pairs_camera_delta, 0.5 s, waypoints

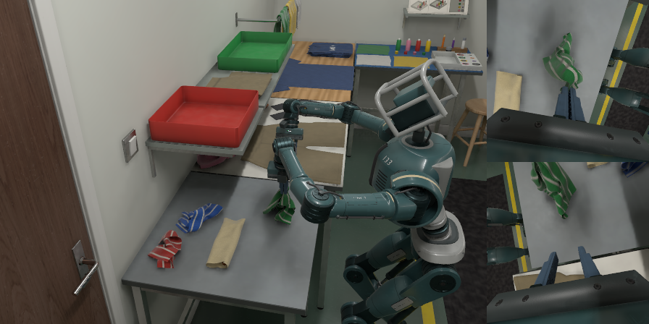R 187 -25 1892, -8 99 11, -97 -10 22, 39. L 151 105 1664, 7 76 64, 97 9 -21, 2. Base. Camera 1095, -3 -86 -51

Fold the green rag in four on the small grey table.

R: position x=-2 y=+19 z=-13 rotation rx=-6.6 ry=-0.6 rz=+1.4 | L: position x=+1 y=-22 z=-21 rotation rx=+8.0 ry=-4.1 rz=-3.3 grip=-2 | base forward=+0 left=+0 turn_left=+0.0
